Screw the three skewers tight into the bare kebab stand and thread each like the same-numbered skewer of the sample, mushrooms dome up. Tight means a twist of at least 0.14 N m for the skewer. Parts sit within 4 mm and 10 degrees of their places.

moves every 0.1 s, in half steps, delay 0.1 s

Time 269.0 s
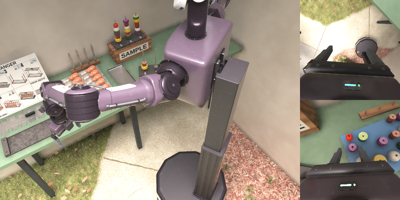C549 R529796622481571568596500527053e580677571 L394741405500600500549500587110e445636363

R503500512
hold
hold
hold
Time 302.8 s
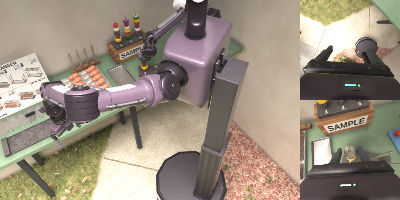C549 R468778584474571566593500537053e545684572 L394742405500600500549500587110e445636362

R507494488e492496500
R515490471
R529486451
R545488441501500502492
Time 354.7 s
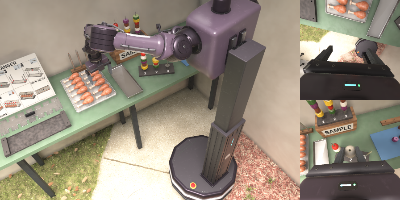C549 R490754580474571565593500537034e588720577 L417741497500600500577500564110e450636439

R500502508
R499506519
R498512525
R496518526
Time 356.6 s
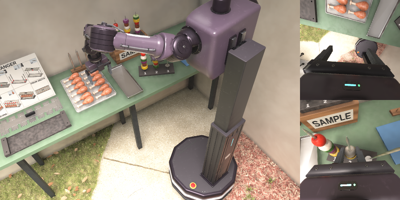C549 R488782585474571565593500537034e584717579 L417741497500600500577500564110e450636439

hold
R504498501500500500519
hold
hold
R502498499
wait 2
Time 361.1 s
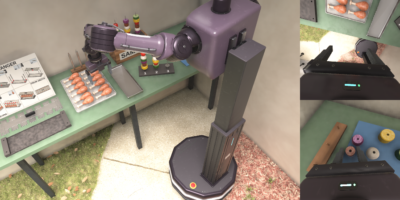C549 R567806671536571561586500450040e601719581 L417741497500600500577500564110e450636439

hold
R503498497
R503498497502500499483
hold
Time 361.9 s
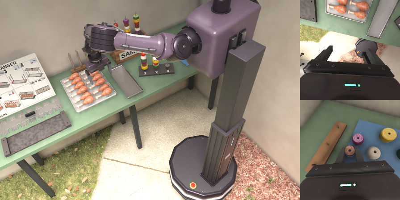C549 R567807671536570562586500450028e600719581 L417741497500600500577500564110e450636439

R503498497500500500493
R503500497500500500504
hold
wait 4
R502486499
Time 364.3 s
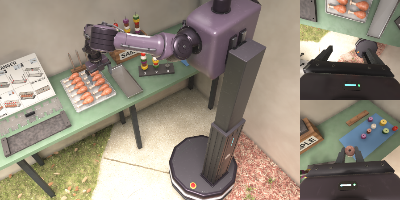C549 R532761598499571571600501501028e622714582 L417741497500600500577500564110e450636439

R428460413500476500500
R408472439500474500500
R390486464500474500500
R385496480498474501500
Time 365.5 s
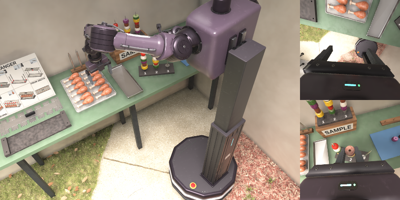C549 R491754579474571566593501536028e588720578 L417741497500600500577500564110e450636439

hold
R502500508
R498504517499498498500
R496510526
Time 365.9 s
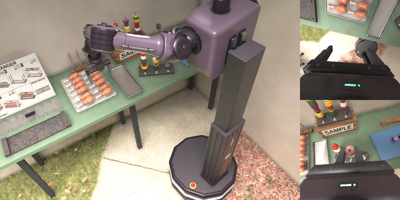C549 R490754580474571566593500537028e588720578 L417741497500600500577500564110e450636439

R493514529500500500500
R495520522
R498530509
R502544501
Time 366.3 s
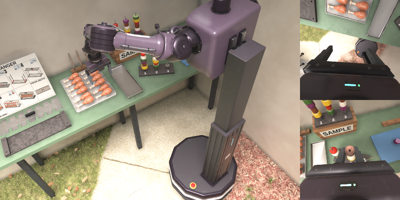C549 R488759585474571565593500537028e588719578 L417741497500600500577500564110e450636439

R504556501
R504566499
R502564499
R504546499
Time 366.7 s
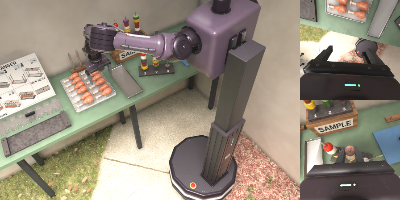C549 R488772586474571566593500537028e587717580 L417741497500600500577500564110e450636439

R504524499
R504508499
hold
hold
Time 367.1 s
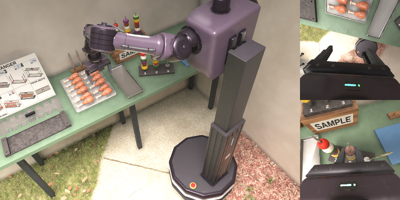C549 R488777586474571566593500537028e586717580 L417741497500600500577500564110e450636439

hold
R502498499500500500517
hold
hold
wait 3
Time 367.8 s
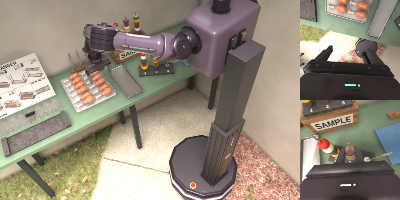C549 R488777586474571565593500537035e585717580 L417741497500600500577500564110e450636439

hold
hold
R508494483
R518488466
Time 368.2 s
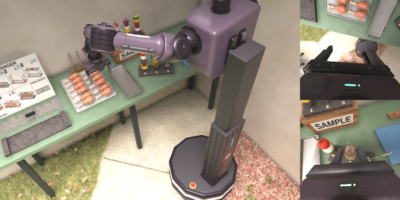C549 R488777585474571566593500537045e585717580 L417741497500600500577500564110e450636439

R535486450501502502500
R551488441501502502506
R577504455500504500500
R600522478500508500500
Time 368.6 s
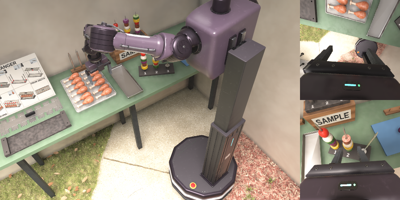C549 R497775574474571566593501536045e588717580 L417741497500600500577500564110e450636439

R618536501500510500500
R623542520500510500500
R614540543500510500500
R598536566500510500500
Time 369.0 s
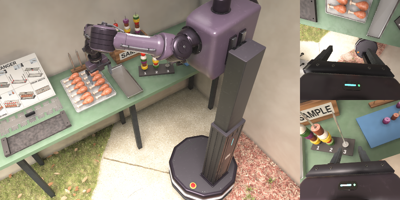C549 R522783576479571567596501530051e601712587 L417741497500600500577500564110e450636439

R579530591500508500500
R566524611499506498500e565458518
R561522623499506498500e567464510
R561520623500506500500e559470503
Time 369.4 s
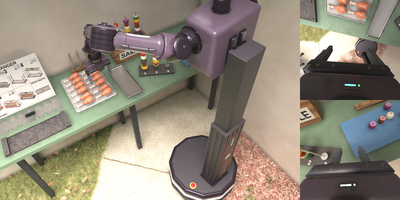C549 R539789597483571568597500524051e614701594 L417742497500600500577500564110e450636439

R559518623500506500500
R558520621500506500500
R554520614
R547518602501504502500
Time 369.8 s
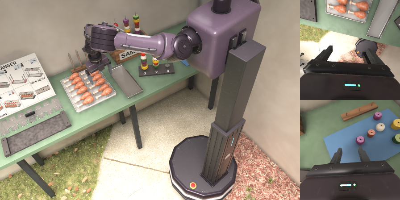C549 R551794625486571569598500519051e625695594 L417741497500600500577500564110e450636439

R535514572
R523510542500502500500
R511504518
R503500503
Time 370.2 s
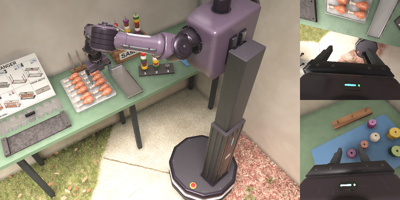C549 R557797639487571569598501517051e628693594 L417741497500600500577500564110e450636439

hold
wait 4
R501500498
hold
hold
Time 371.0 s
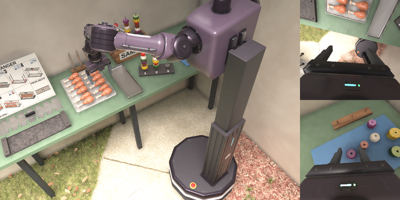C549 R557797639487571569598501518051e627693594 L417741497500600500577500564110e450636439

hold
R502508499
R504520499501500498500
R506534498
R503540497500500500500
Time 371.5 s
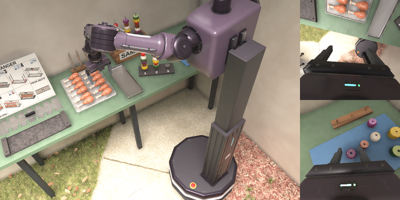C549 R557800639488571570598500517051e626695594 L417741497500600500577500564110e450636439

R503532497
R504516499
R502506499
hold
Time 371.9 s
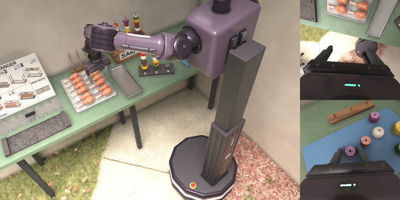C549 R558807639488571570598500517051e623698593 L417741497500600500577500564110e450636439

hold
R504498499500500500482
hold
R502500499
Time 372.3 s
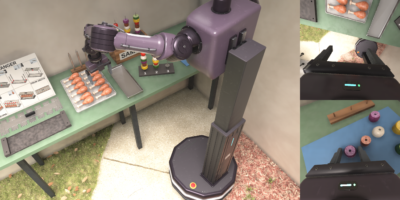C549 R558807639488571570598500517051e622698593 L417741497500600500577500564110e450636439

hold
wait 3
R501498498500500500492
hold
hold
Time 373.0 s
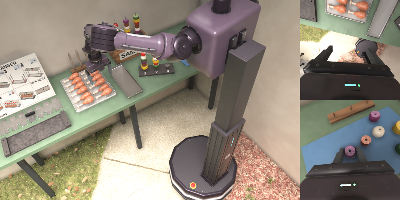C549 R558807639488571570598499517039e622699593 L417741497500600500577500564110e450636439

hold
R502484499501500502500
R501468498
R492448484
R481430466500498500500
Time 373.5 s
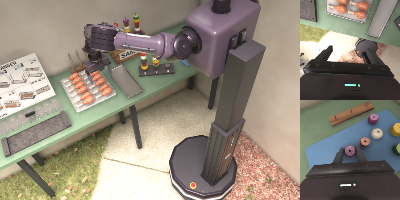C549 R558802639488571570598500517039e624697593 L417741497500600500577500564110e450636439

R466422441500494500500
R454424419500494500500e503484505
R444426405500494500500
R442426401502494499500
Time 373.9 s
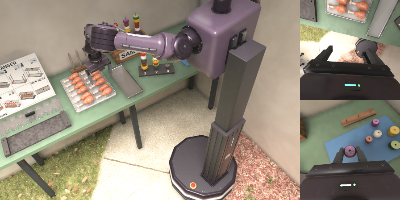C549 R549785624485571569598501521039e629691594 L417741497500600500577500564110e450636439

R441428400500494500500
R441428400500492500500
R441426400500492500500
R442428401500494500500
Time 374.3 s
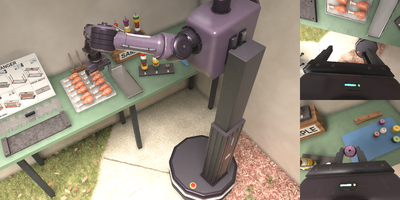C549 R535769602481571568596500527039e627699591 L417741497500600500577500564110e450636439

R438436411502494499500
R424444422502494499500e426564463
R403462444500494500500e402548474
R388482467500494500500e387532480
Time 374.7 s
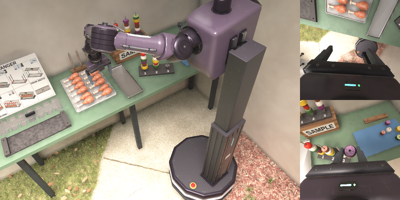C549 R519756583478571567595500532039e617718580 L417741497500600500577500564110e450636439

R382494485501494502500
R390500491499494502500
R422500493499494502500
R455498495
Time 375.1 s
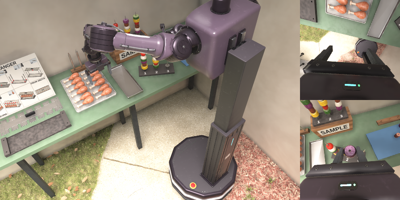C549 R494755580475571566594500535039e593722576 L416742497500600500577500564110e450636439

R483498498
R500500500500498500500
R504500501
hold
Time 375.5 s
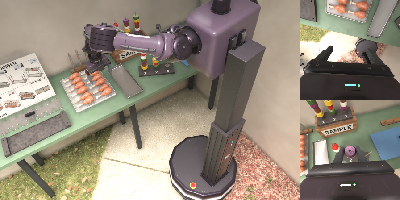C549 R490755580474571566593500537039e587721576 L417741497500600500577500564110e450636439

hold
hold
R500500508
R498504517
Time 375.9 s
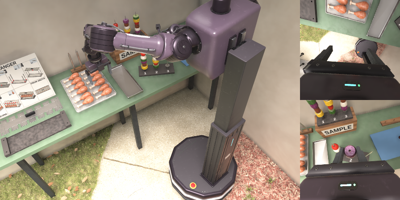C549 R490755580474571566593500537039e587721576 L417742497500600500577500564110e450636439

R496510526
R496516526
R498526517
R502536506
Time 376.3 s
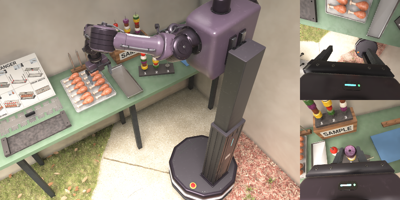C549 R488758585474571566593500537039e587720577 L417741497500600500577500564110e450636439

R502548499
R504556499
R504544501
R502524499
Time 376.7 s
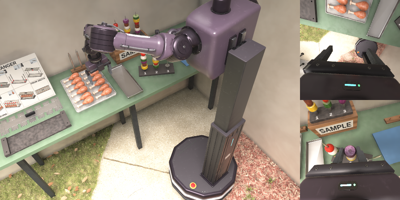C549 R488769586474570566593500537039e585717580 L417741497500600500577500564110e450636439

R502508499
hold
hold
R504498499500500500514
hold
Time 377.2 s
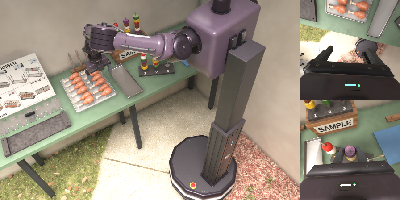C549 R488771586474571566593500537039e585716580 L417741497500600500577500564110e450636439

hold
hold
hold
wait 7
R509494485
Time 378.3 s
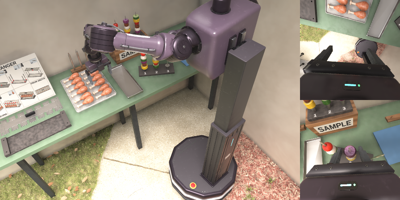C549 R488771586474571566593500537053e585716580 L417741497500600500577500564110e450636439

R517488469
R533486450501502502500
R551486441501504502500
R575500456500508500500
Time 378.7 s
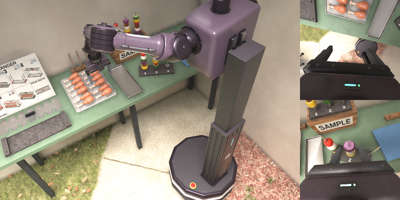C549 R492769579474570566593500536053e587718579 L417742497500600500577500564110e450636439

R598518479500514500500
R615532499500518500500
R624540516500520500500
R617540536499518498500
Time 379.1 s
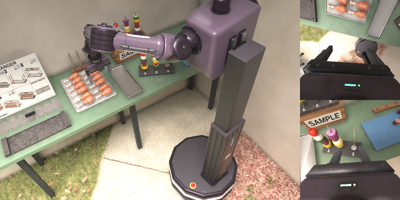C549 R512772573480570568596501527053e599719581 L417741497500600500577500564110e450636439

R603536556499516498500
R584528584500516500500
R568522604500514500500
R563522616500512500500
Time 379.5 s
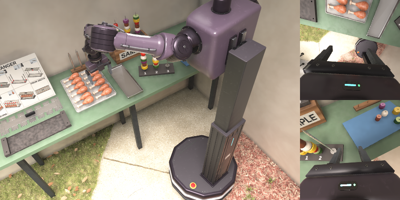C549 R534780586489571570599500515053e615711587 L417741497500600500577500564110e450636439

R562522618500510500500
R560520621500510500500
R562520618498510501500
R562520618498510501500e532474502
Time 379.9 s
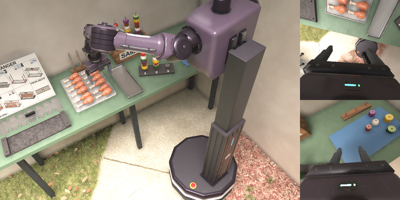C549 R547785612495571571600500506053e625701591 L417741497500600500577500564110e450636439

R562520618500510500500
R561520616500510500500
R559518617500510500500
R557518617500510500500
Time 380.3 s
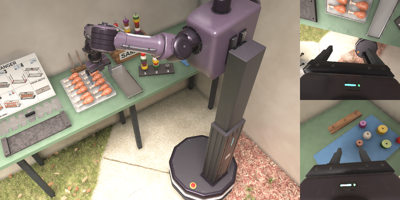C549 R560790639501571570600500498053e630695592 L417741497500600500577500564110e450636439

R559520617500510500500
R555520608500510500500
R547518593501508502500
R533514566501506502500
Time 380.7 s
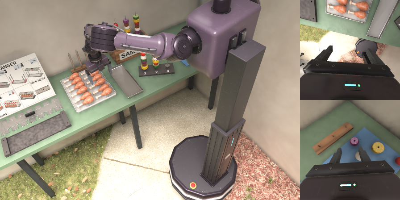C549 R573795666507571570600500490053e627696593 L417741497500600500577500564110e450636439

R522508538
R508502514
hold
hold
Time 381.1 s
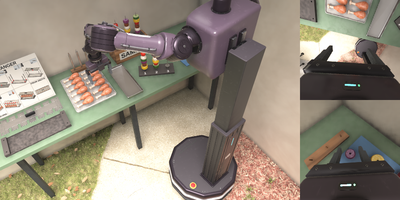C549 R578798676508571570599501488053e624698593 L417741497500600500577500564110e450636439

hold
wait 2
R501500498
hold
hold
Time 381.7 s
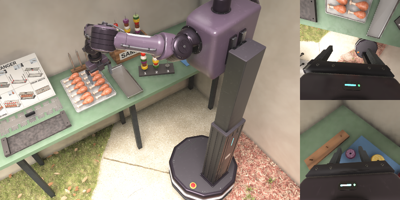C549 R578798676508571570599501488053e624698593 L417741497500600500577500564110e450636439

R499498498
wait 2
R501508498501500498500
R501520498
R499532496
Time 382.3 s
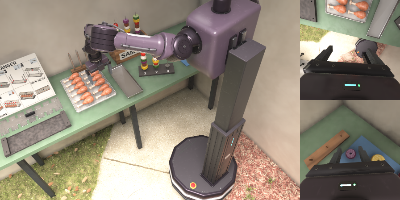C549 R578799676509571570599500488053e623699593 L417741497500600500577500564110e450636439

R499536498
R501528498
R503516497
R501506498
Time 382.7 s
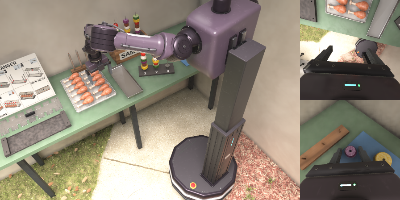C549 R577806676509571570599499488053e618703592 L417741497500600500577500564110e450636439

hold
hold
R501498498500500500480
hold
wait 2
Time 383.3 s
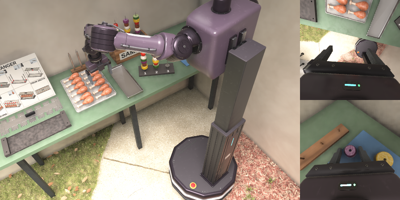C549 R577807676509571570599499488053e617704591 L417741497500600500577500564110e450636439

hold
hold
hold
R502498499500502500492
hold
